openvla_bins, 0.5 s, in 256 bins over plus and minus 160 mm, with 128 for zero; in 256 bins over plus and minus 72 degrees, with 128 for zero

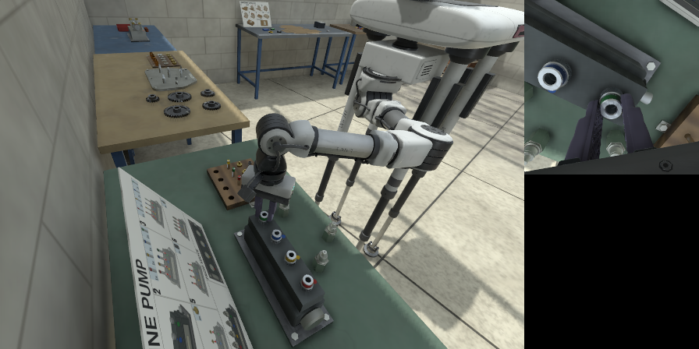R 6 97 611, -7 77 63, -94 -27 22, 21. Base. Camera 596, 8 -77 -64

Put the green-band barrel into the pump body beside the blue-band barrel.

128 128 128 128 128 128 83 128 128 128
